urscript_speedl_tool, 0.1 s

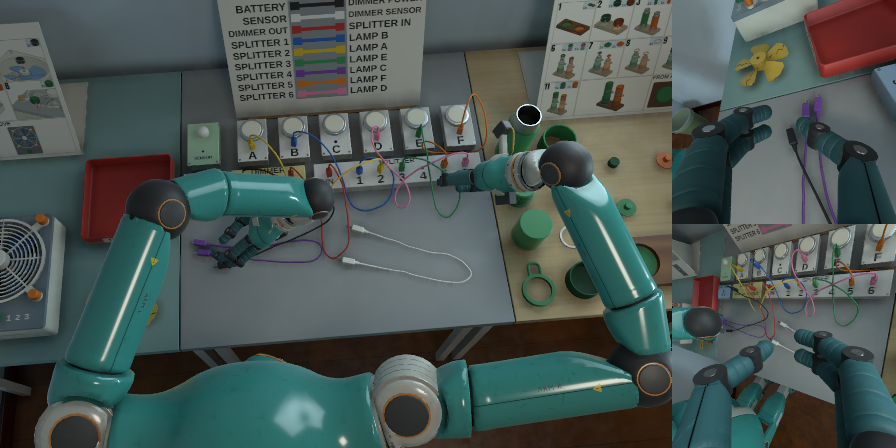R 203 987 475, -50 81 30, 86 44 24, 21, tips 0 -20 146, 12 19 147, -12 18 146. L -218 1183 426, -78 60 -18, 4 33 94, 25, tips 0 21 145, 12 -20 147, -12 -20 147. Base. Camera 1270, 0 93 37, 100 0 0

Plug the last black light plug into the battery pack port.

speedl(in_tool([0.000, 0.000, 0.000, 0.00, 0.00, 0.00]), a=5) # right
rq_move(212) # right
set_thumb([0.000, 0.000, 0.000]) # right
set_index([0.000, 0.000, 0.000]) # right
set_middle([0.000, 0.000, 0.000]) # right
speedl(in_tool([-0.080, 0.026, 0.054, 0.04, 0.09, -0.01]), a=5) # left
rq_move(205) # left
set_thumb([0.000, 0.000, 0.000]) # left
set_index([0.000, 0.000, 0.000]) # left
set_middle([0.000, 0.000, 0.000]) # left
set_base([0.000, 0.000, 0.00])
